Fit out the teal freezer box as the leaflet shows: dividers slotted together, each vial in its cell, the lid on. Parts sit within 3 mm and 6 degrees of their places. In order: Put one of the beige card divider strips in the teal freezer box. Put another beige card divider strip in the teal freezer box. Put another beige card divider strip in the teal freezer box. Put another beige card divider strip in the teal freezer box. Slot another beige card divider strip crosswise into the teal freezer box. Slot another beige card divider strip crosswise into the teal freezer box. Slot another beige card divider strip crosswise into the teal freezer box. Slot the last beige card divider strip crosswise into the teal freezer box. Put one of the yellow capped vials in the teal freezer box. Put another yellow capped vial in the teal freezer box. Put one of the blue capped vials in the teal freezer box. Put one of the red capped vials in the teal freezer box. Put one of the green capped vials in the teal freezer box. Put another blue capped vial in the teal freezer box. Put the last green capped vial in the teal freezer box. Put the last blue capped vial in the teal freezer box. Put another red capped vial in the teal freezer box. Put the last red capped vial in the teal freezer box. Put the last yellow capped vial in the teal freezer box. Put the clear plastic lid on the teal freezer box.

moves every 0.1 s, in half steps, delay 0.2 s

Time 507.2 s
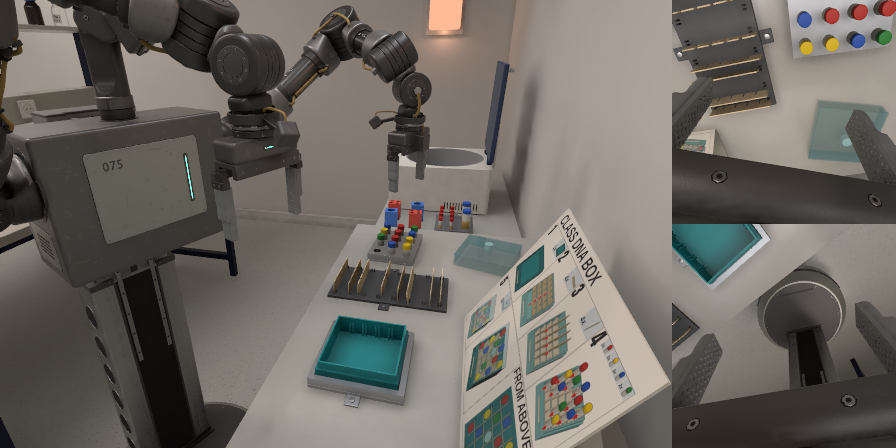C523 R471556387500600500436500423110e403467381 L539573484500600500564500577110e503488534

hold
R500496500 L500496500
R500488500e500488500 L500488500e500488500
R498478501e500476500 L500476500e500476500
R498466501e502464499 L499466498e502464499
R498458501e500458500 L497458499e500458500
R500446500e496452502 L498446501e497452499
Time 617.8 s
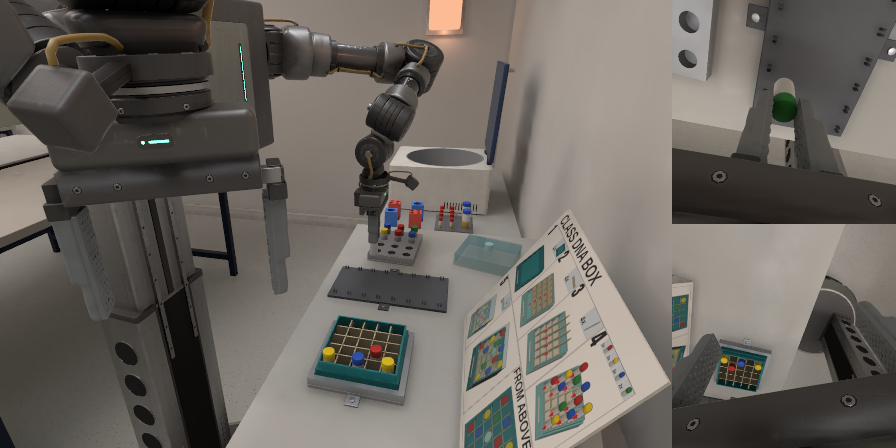C523 R473538312500600500403500477110e418456286 L518603468500600501472501404019e549509513

L469500365e490480342
L469500365e478478349
L468500368e467490364
L469500370
L469500370
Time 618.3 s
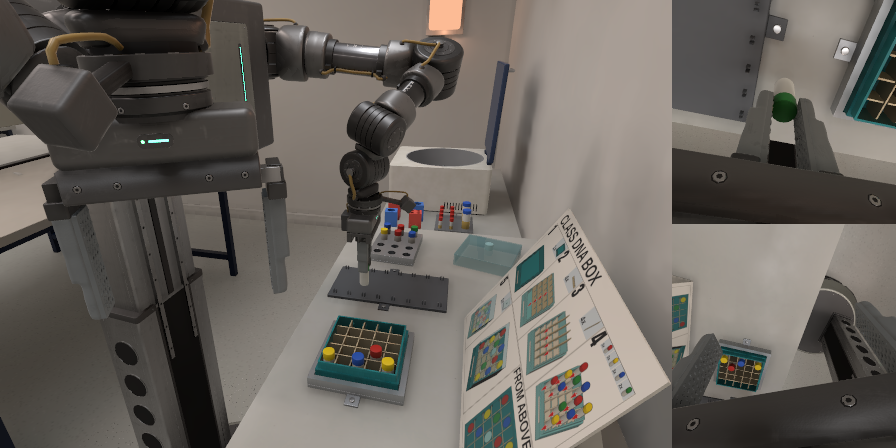C523 R473538312500600500403500477110e418456286 L510604434500600500473500404019e549507472

L471500373
L472500377
L478500405
L483500433
L493500468
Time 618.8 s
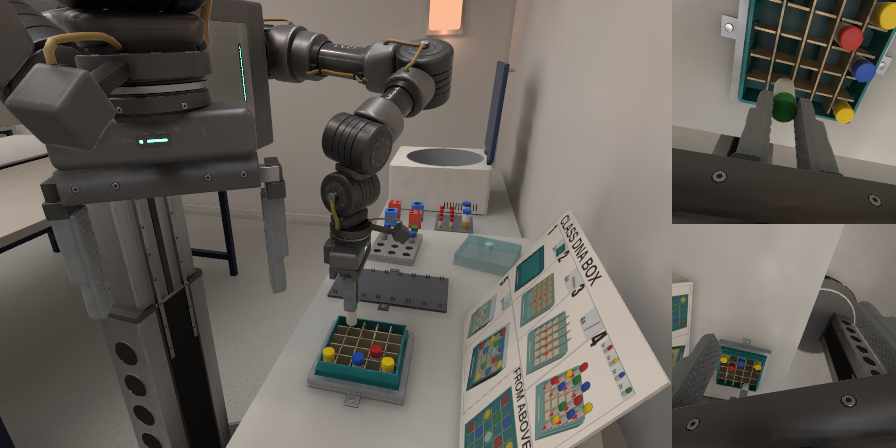C523 R473538312500600500403500477110e418456286 L502604401500600501473500404019e537509444

hold
hold
hold
hold
L500514500
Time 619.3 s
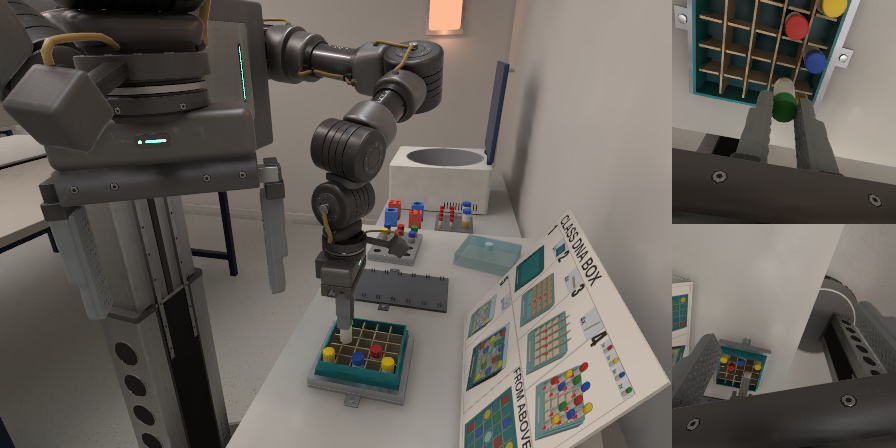C523 R473538312500600500403500477110e418456286 L500604392500600500473500404019e532509437

L500528500
L501534502
L501532502
L501536502
L498542501e492522497
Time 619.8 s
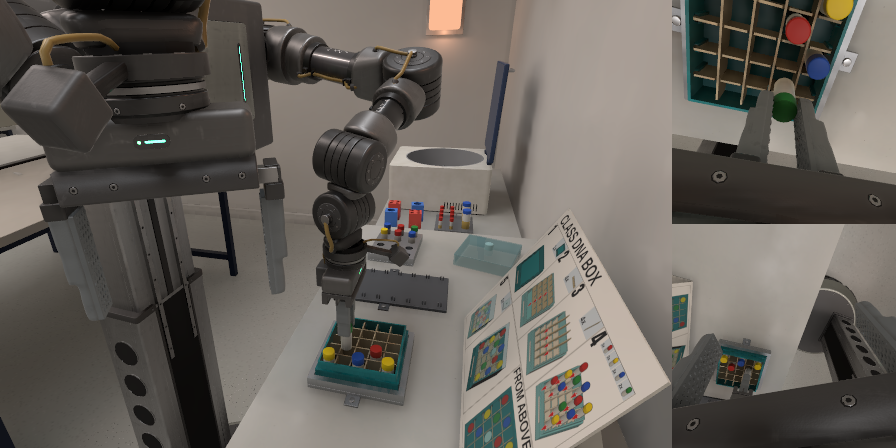C523 R472538312500600500403500477110e418456286 L500608392500600500473500404019e531513437

L498538501
L500526500
L500514500
hold
hold
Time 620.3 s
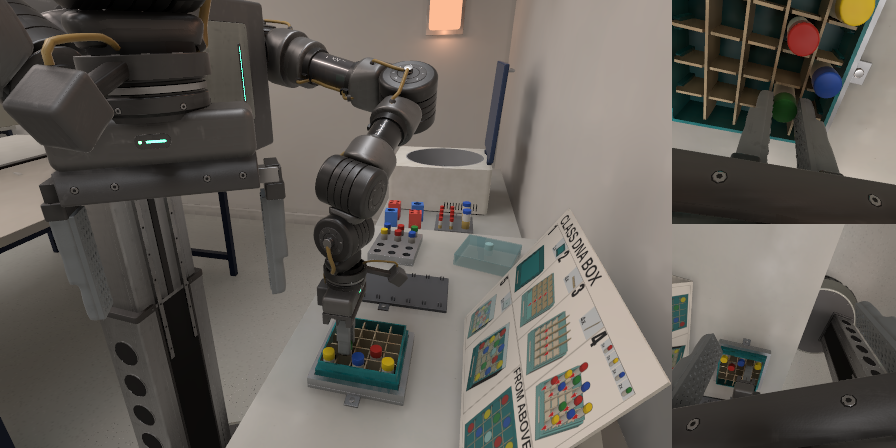C523 R472538312500600500403500477110e418456286 L500618392500600500473500404019e529518436

hold
hold
L503504501500500500510
L503504501500500500509
hold
hold
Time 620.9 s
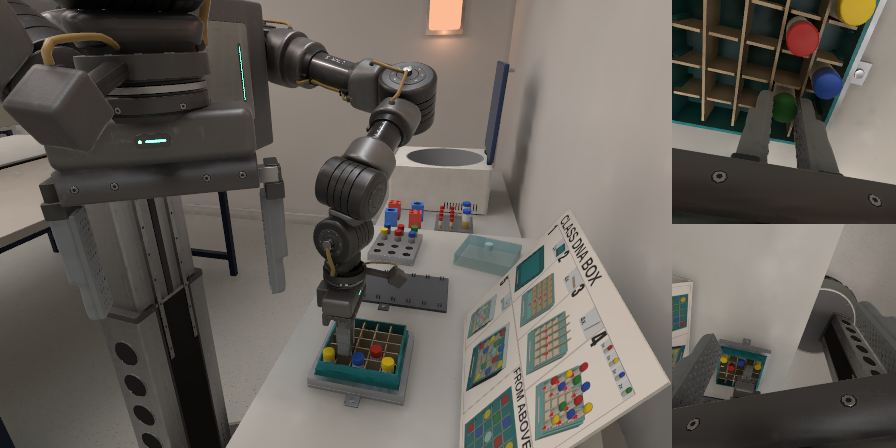C523 R472538312500600500403500477110e418456286 L500618393500600500473500404019e529518436

hold
hold
hold
hold
L501476502
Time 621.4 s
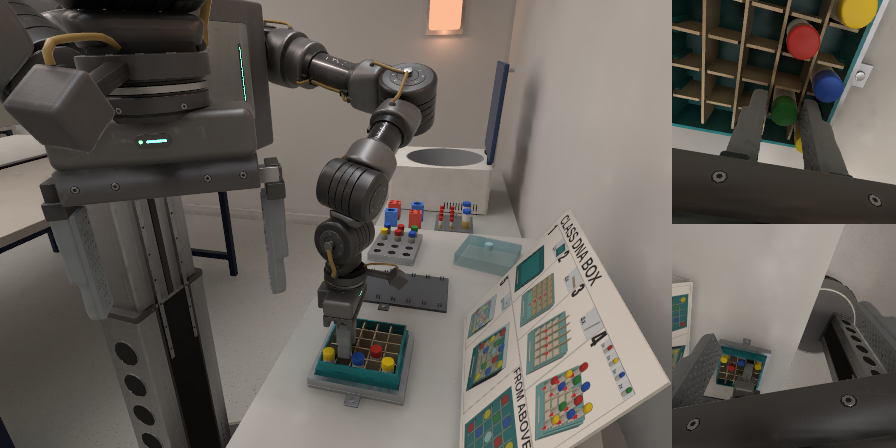C523 R473538312500600500403500477110e418456286 L500618393500600500473500404028e529519437

L503458507
L514464533
L526484567
L540496600
L551500622
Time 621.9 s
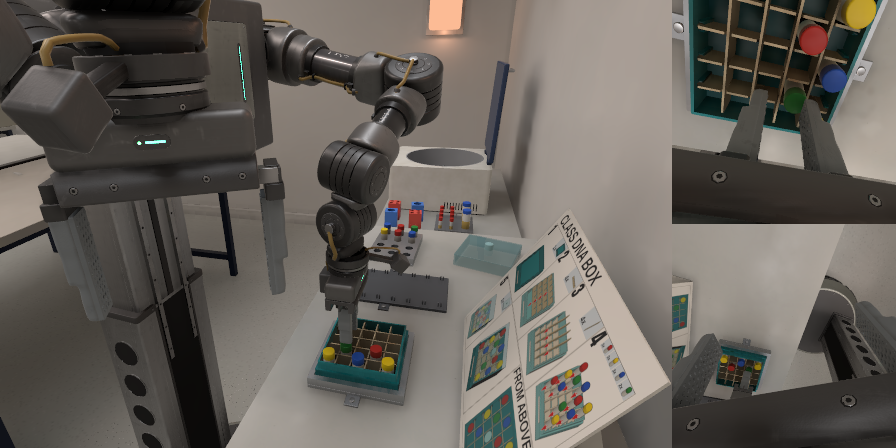C523 R472538312500600500403500477110e418456286 L503612399500600500473500404028e535514442

L554502629
L552502628e548486619
L551502626
L550502624
L551502626
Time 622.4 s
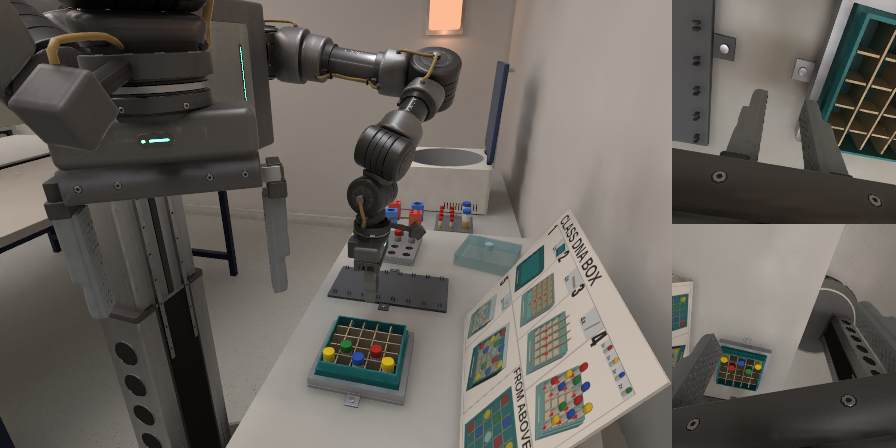C523 R473538312500600500403500477110e418456286 L515612428500600500473500404028e546512466

L552502628
L552502630e498482646
L553502625e487478640
L553502625e471494653
L552502628e456502653
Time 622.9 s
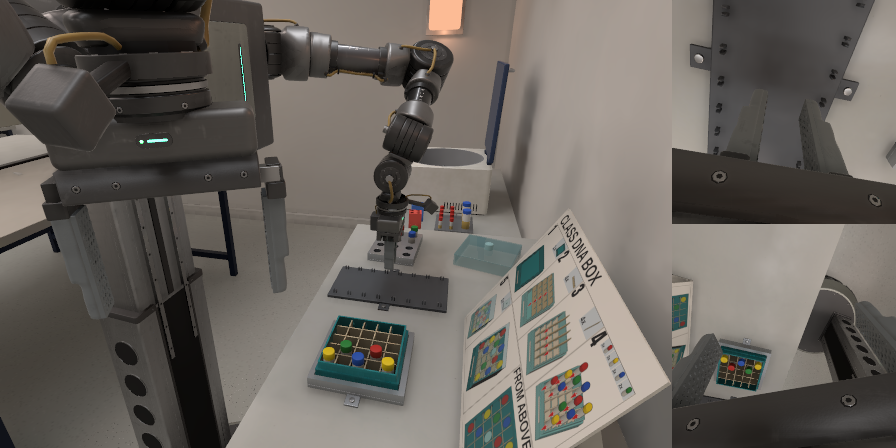C523 R473538312500600500403500477110e418456286 L528613461500600500473500404028e551509503

L552502630e448494639
L552502628e446484618
L552502624
L548502619e438498595
L539500592e450500571
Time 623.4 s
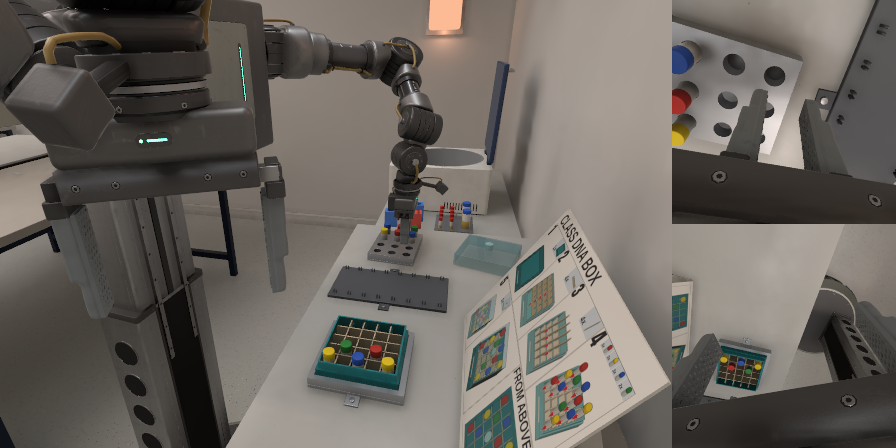C523 R473538312500600500403500477110e418456286 L542613493500600500473500404028e540507539

L524500563
L513500531
hold
hold
hold
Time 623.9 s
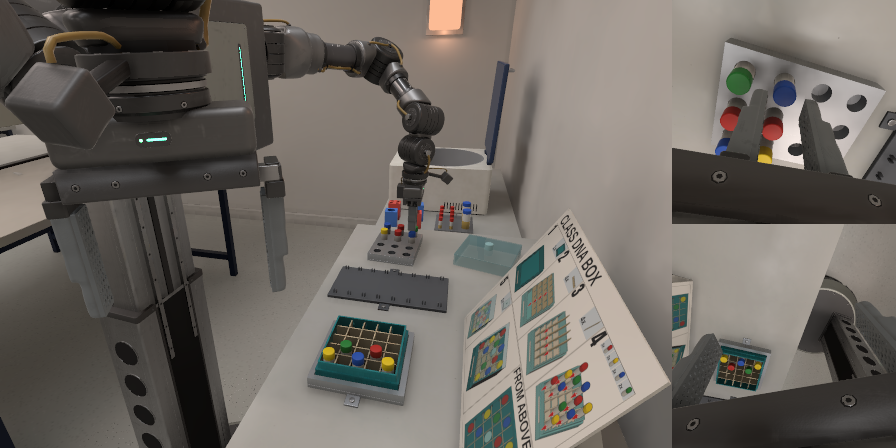C523 R473538312500600500403500477110e418456286 L549613511500600500473500404028e529506555

hold
L500512500
L500524500
L500528500
L500524500
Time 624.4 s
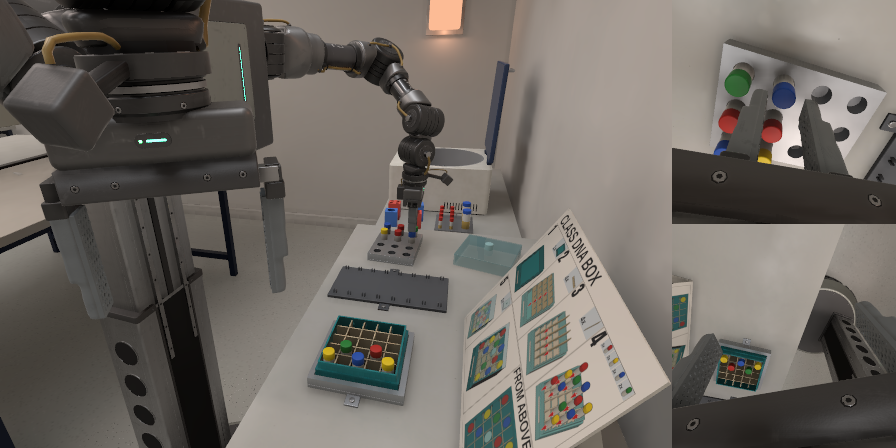C523 R472538312500600500403500477110e418456286 L549615511500600500473500404028e529506555

L500516500
L500506500
hold
L500498500500500500486
hold
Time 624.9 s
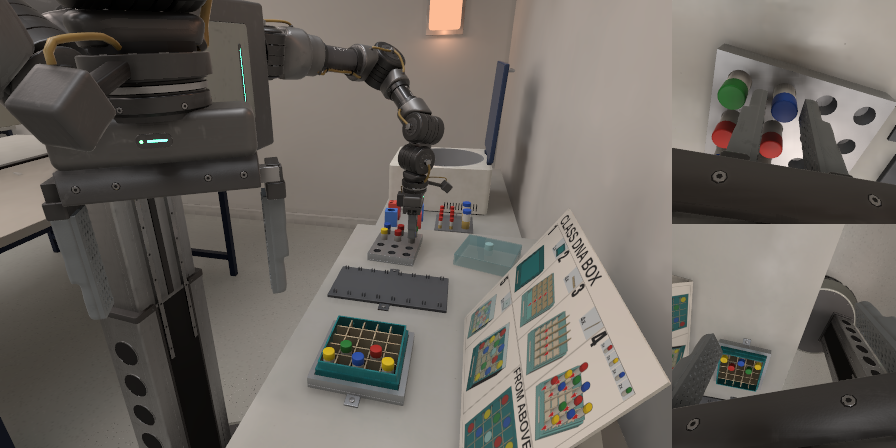C523 R473538312500600500403500477110e418456286 L549619511500600500473500404028e530509553

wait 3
L500500500500500500494
hold
hold
L499470498
L498440496
L496422486
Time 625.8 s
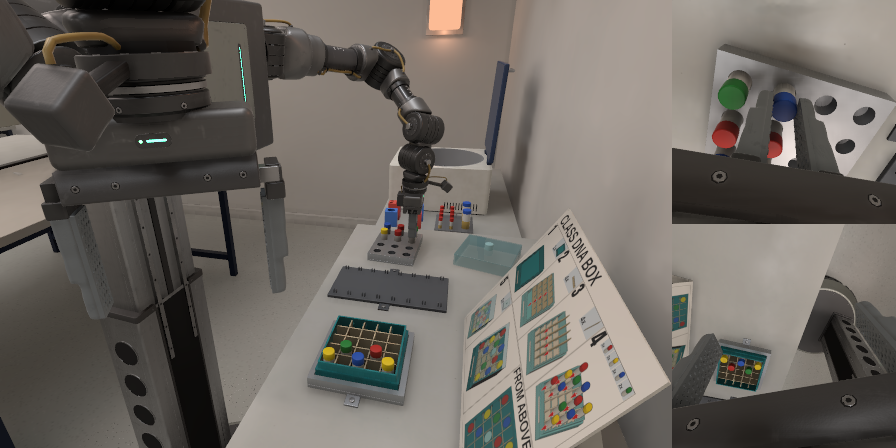C523 R473538312500600500403500477110e418456286 L549619511500600500473500404019e530509553

L491424469
L481450430
L474482392e559494423
L471500369e572506392
L471502365e568510378
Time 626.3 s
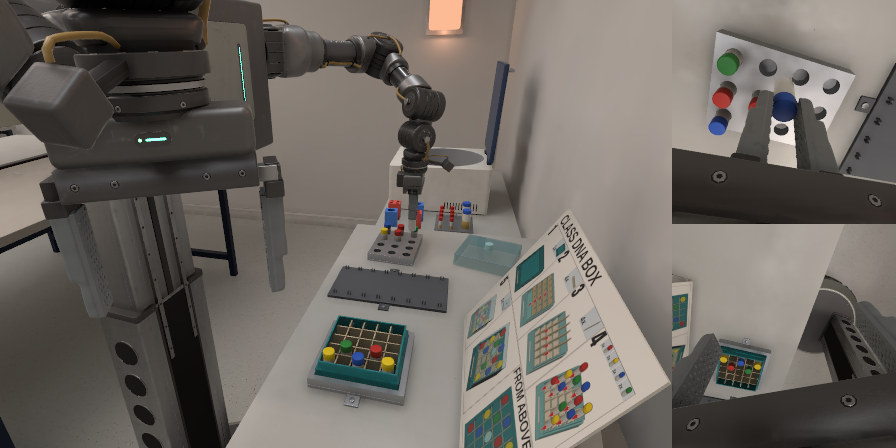C523 R472538313500600500403500477110e418456286 L547603504500600500473500404019e531502553

L467502364e560512375
L464500368e549514364
L465500369e540510362
L467500369e528510356
L468500366e517514359
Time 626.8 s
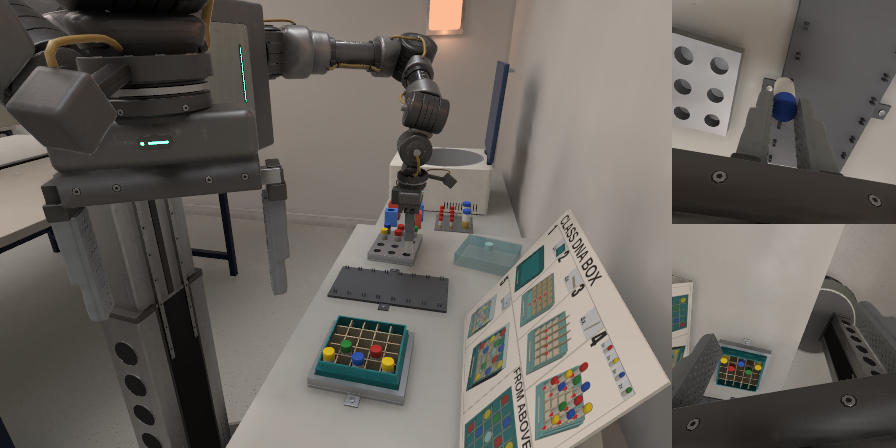C523 R473538312500600500403500477110e418456286 L539603470500600500473500404019e547504523

L468500366e505516361
L468502366e496510361
L468500368e486508363
L468500368
L468498368
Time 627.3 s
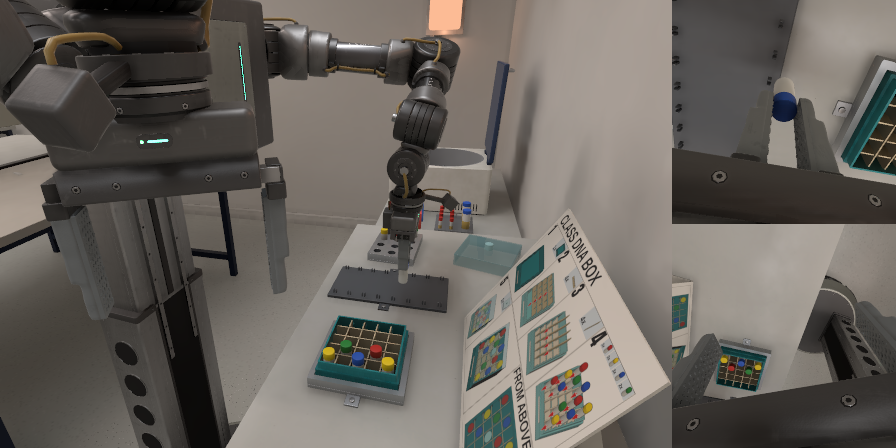C523 R473538312500600500403500477110e418456286 L531604436499600500473500404019e551507486

L467500371
L470500376
L476500402
L484500435
L492500471
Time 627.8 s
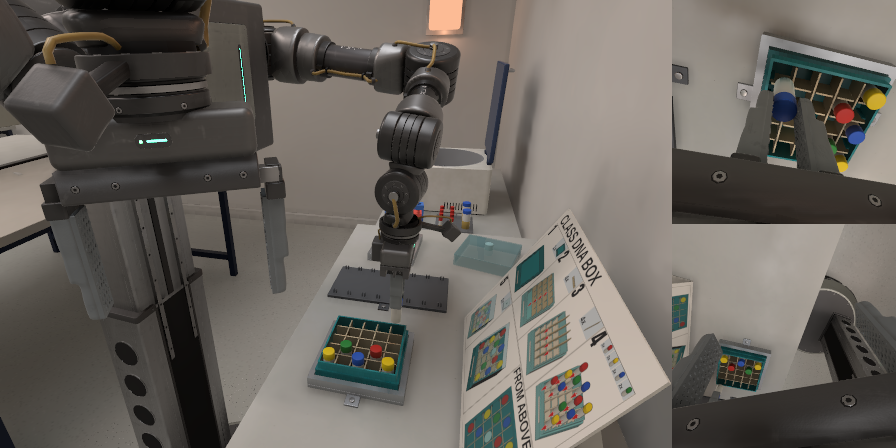C523 R473538312500600500403500477110e418457287 L522604399499600501473500404019e540510449

hold
hold
hold
hold
L500514500
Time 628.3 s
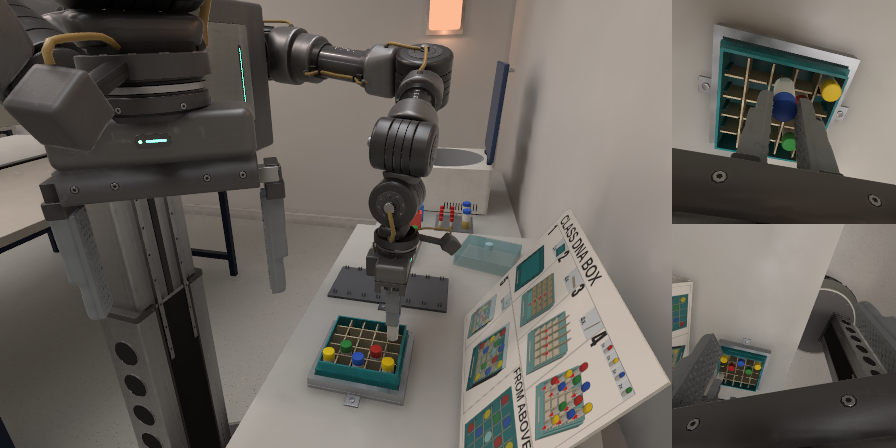C523 R473538312500600500403500477110e418457287 L520604394500600500473500404019e538510446

L500528500
L500534500
L501534502
L501538502
L500540500
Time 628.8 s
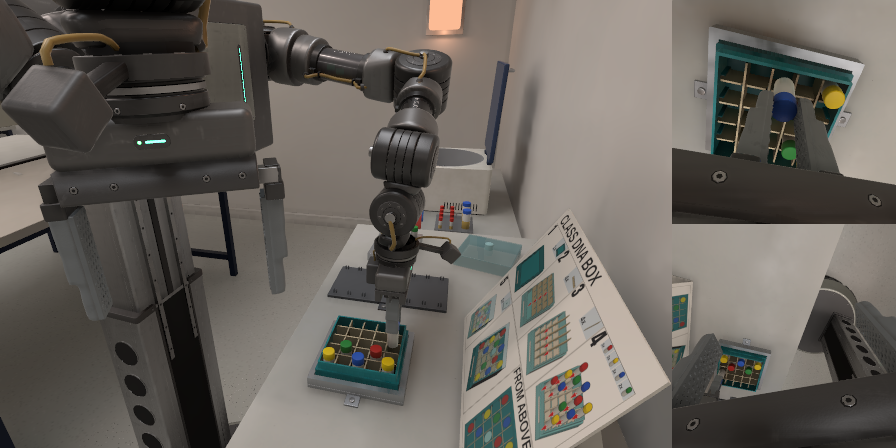C523 R472538312500600500403500477110e418457287 L520608393500600500473500404019e537513446

L500536500
L500528500
L500514500
L500504500
hold
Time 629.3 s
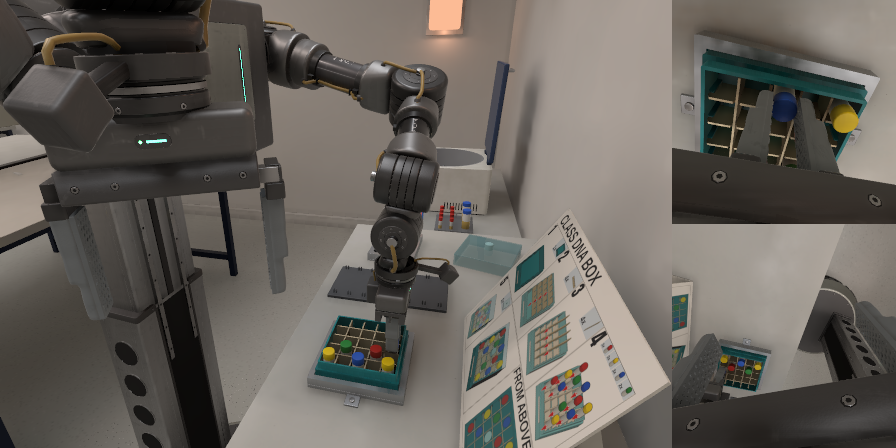C523 R473538312500600500403500477110e418457287 L521617394500600500473500404019e535520445

hold
L500504500500500500510
L500504500500500500509
hold
hold
hold
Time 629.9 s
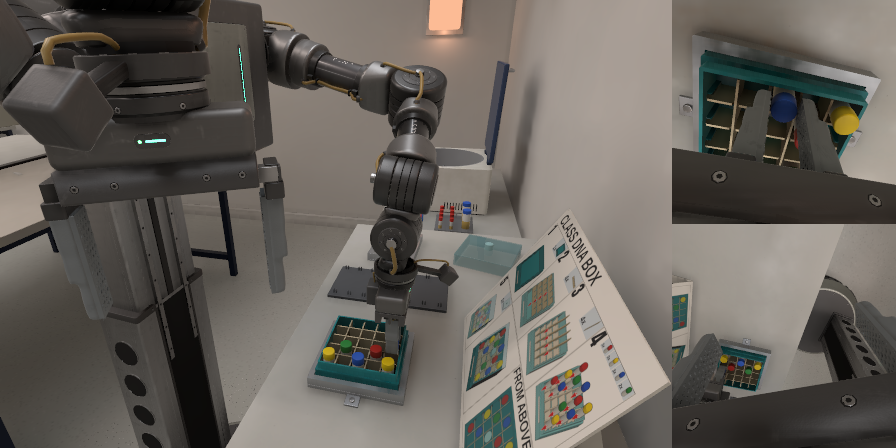C523 R472538312500600500403500477110e418457287 L521618393500600500473500404028e535520445

hold
hold
hold
L501478502
L501458508
L509462537e527466532
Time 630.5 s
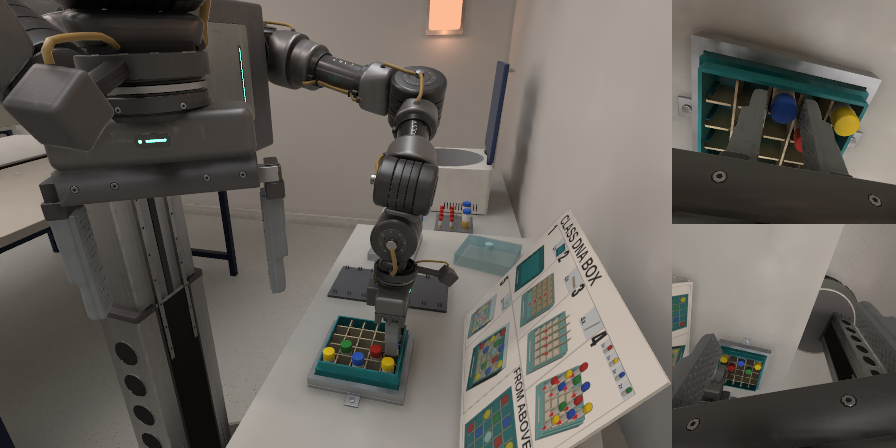C523 R472538312500600500403500477110e418457287 L521618393500600500473500404028e535520445

L518482575
L529496609
L533502629
L536504637
L534502638
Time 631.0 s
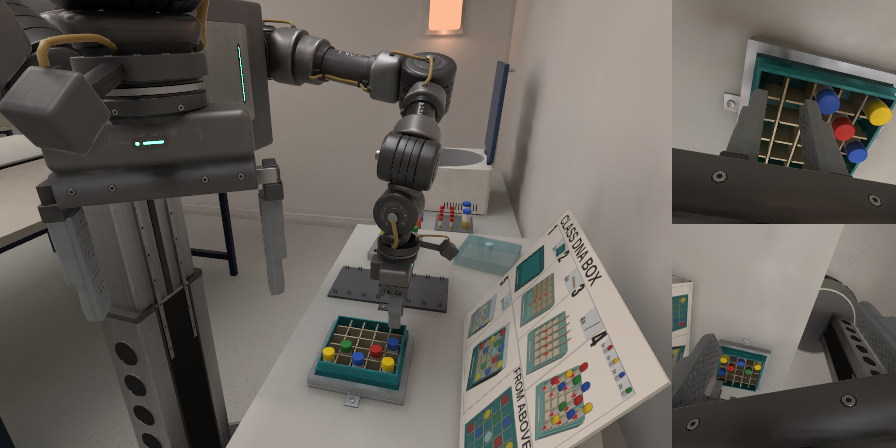C523 R472538312500600500403500477110e418456286 L524612407500600500473500404028e543514457

L534502638e524484629
L532502634e514484631
L532502634e503486631
L534502638
L534502638
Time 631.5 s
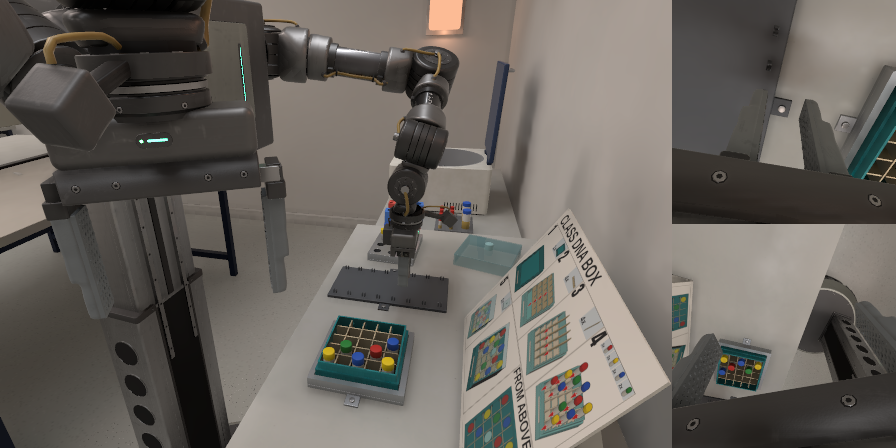C523 R473538312500600500403500477110e418456286 L533612442500600500473500404028e551512491

L533502636
L533502636
L535502635
L535502635e448480613
L534502633
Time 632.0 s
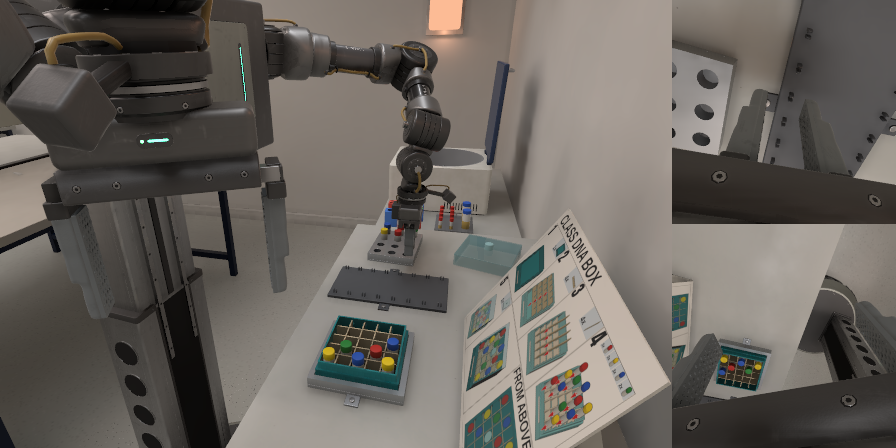C523 R473538312500600500403500477110e418456286 L541613477500600500473500404028e545509528

L534500633
L532502628
L526502602e446504564
L516500569e464506539
L508500536
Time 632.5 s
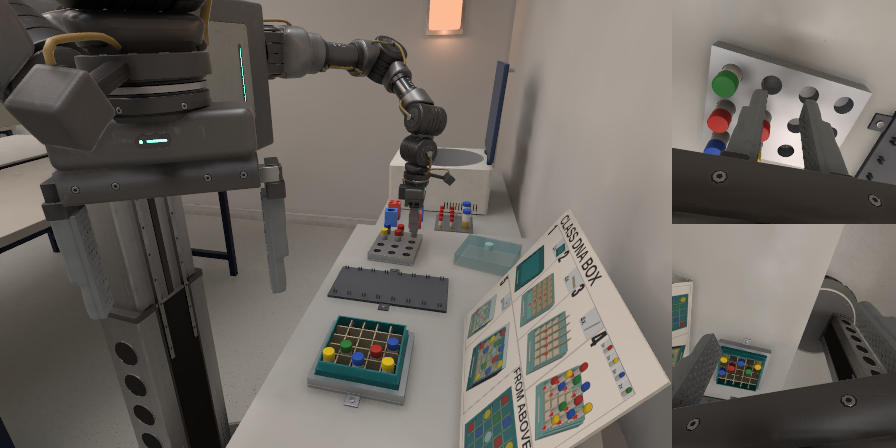C523 R473538312500600500403500477110e418456286 L550613511500600500473499404028e530505554

hold
hold
hold
hold
L498512501
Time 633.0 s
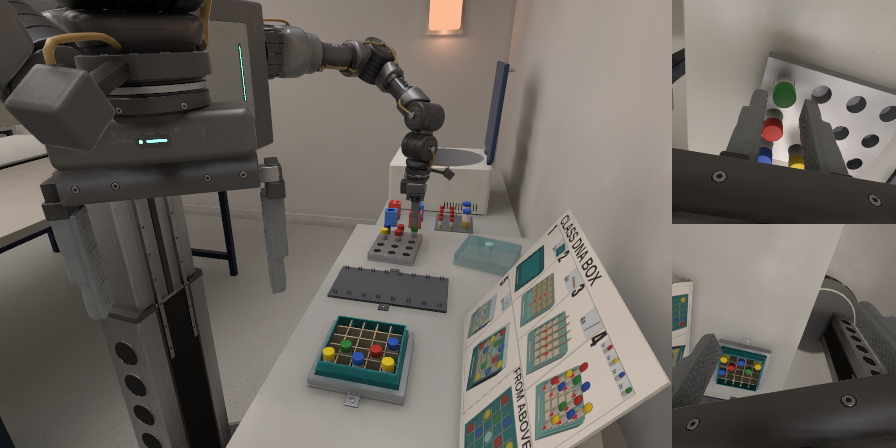C523 R473538312500600500403500477110e418456286 L552613521500600500473500404028e525506560

L498524501
L500528500
L502524499
L500516500
hold
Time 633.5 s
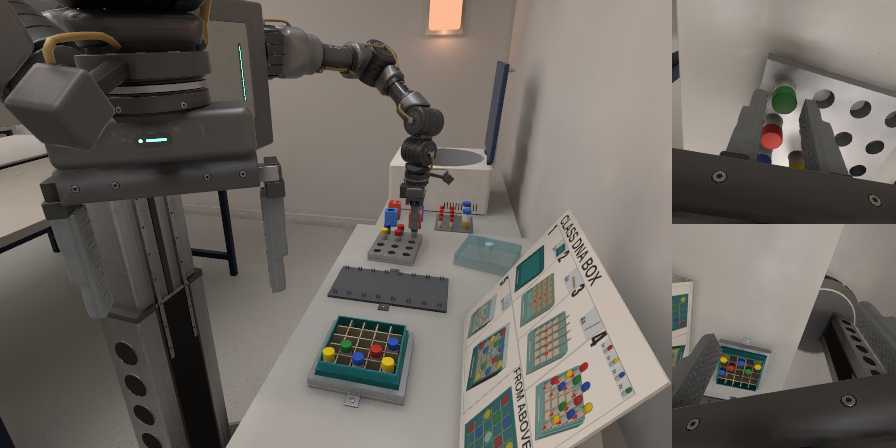C523 R473538312500600500403500477110e418456286 L552617521500600500473500404028e525507559

hold
L500498500502500499486
hold
L499500498
hold
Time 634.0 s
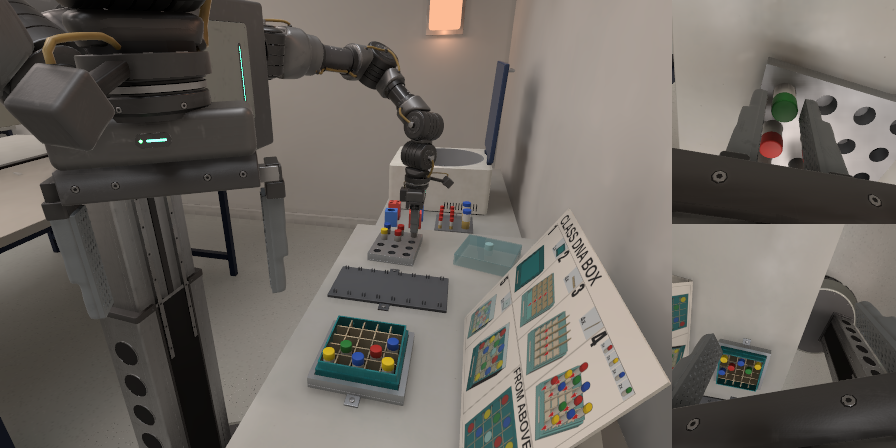C523 R473538312500600500403500477110e418456286 L552619521500600500473500404028e526508558

hold
hold
L500500500498500501494
hold
hold
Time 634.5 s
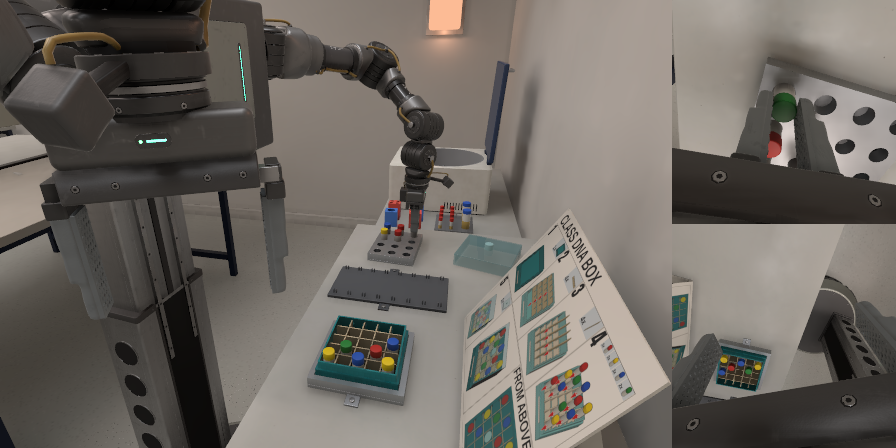C523 R473538312500600500403500477110e418456286 L552619520500600501473501404019e526508558

hold
L500470500
L499438498
L496420484
L487426464
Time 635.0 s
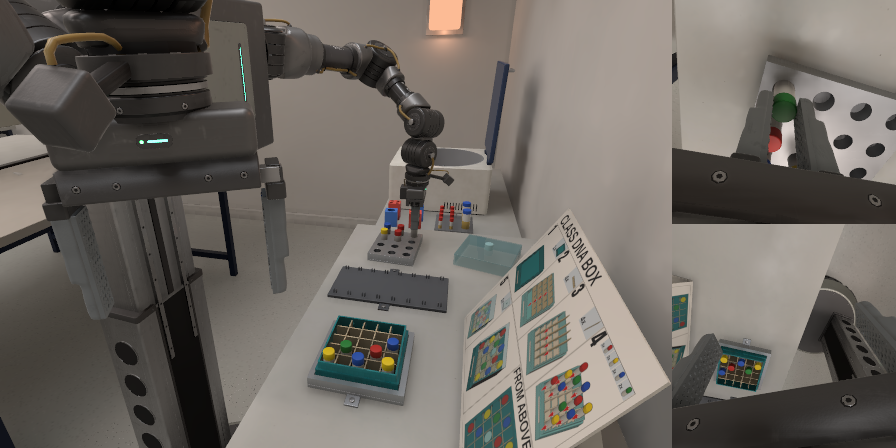C523 R473538312500600500403500477110e418456286 L552615520500600500473500404019e525508559

L477452425e531478470
L467482390
L462500368
L461504365
L459502366e569514384
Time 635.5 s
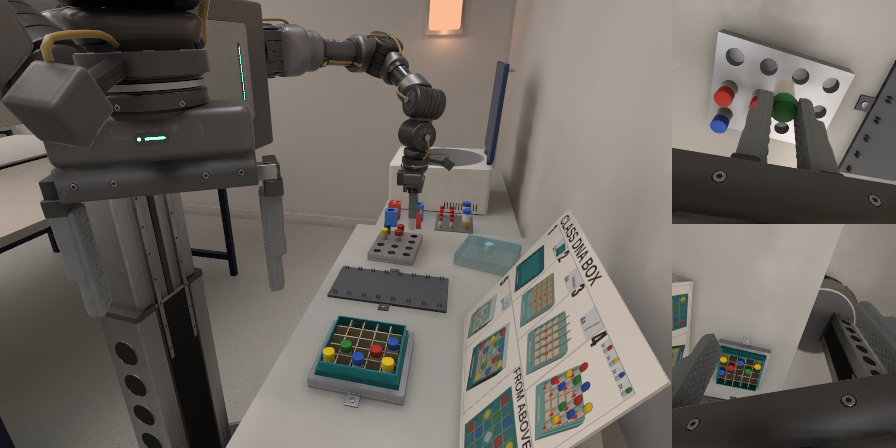C523 R472538312500600500403500477110e418456286 L547603503500600500473500404019e529502555

L457500366e563512372
L457500366e555514362
L459500366e544512358
L459500367
L459500367
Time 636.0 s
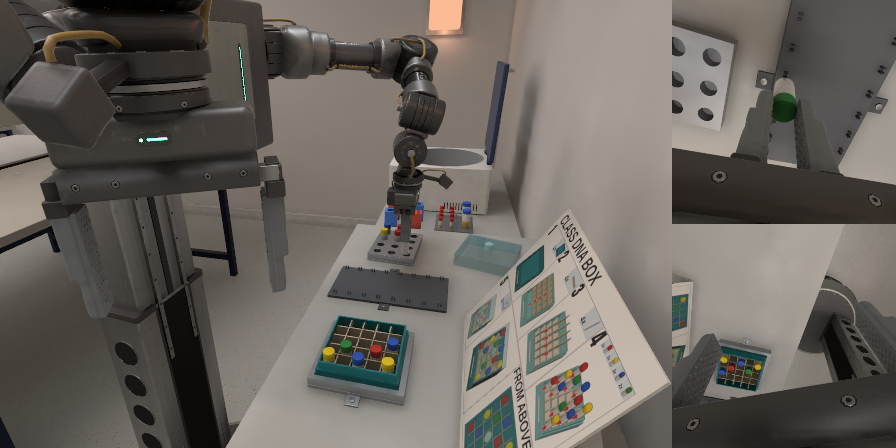C523 R473538312500600500403500477110e418456286 L536603469500600500473500404019e546505524

L459500366
L459500366
L459500366e484508353
L458500368e475484352
L459500367e465482359
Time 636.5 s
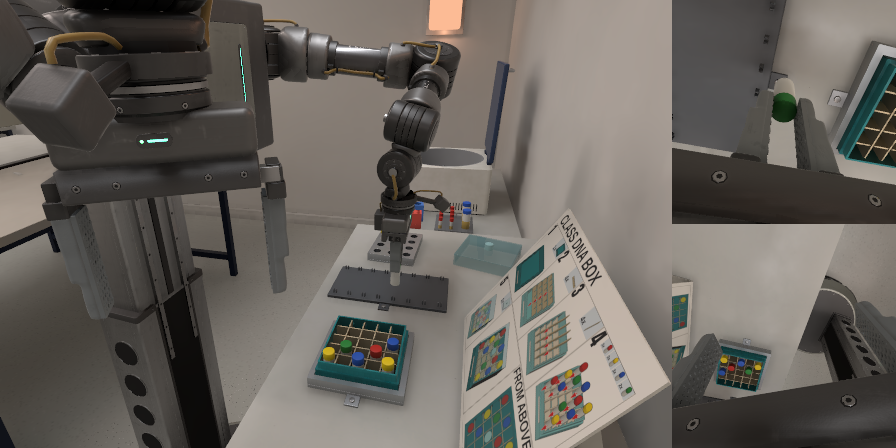C523 R473538312500600500403500477110e418456287 L526604434499600501473500404019e551509487

L462500373e458492374
L470500402
L480500437
L489498470
hold
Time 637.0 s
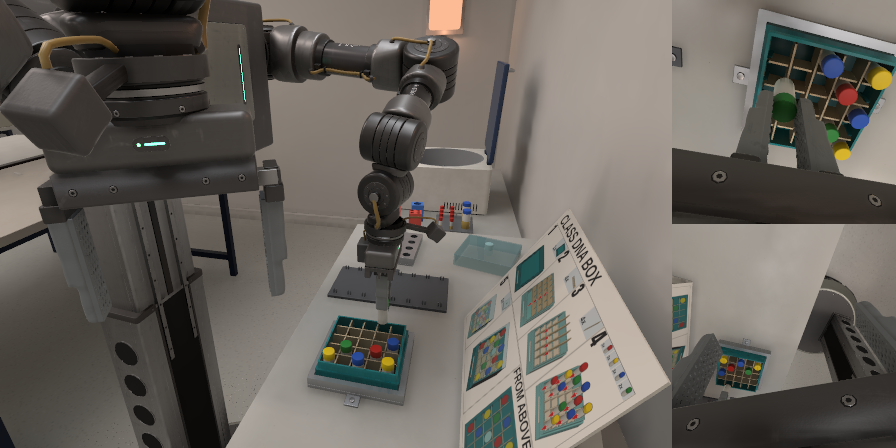C523 R472538312500600500403500477110e418457286 L517604404500600501473501404019e542507453

hold
hold
hold
L502514499
L502528499
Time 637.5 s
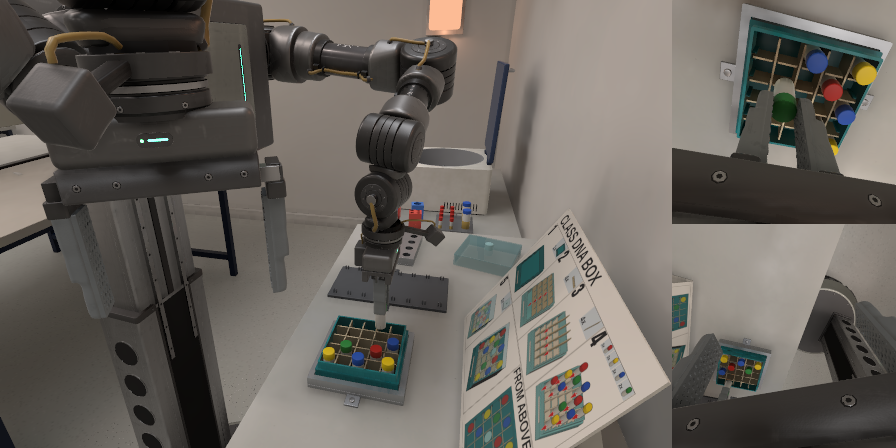C523 R473538312500600500403500477110e418457287 L516604402500600500473500404019e540508450

L500534500
L500534500
L500538500
L501542502
L500536500499500498500
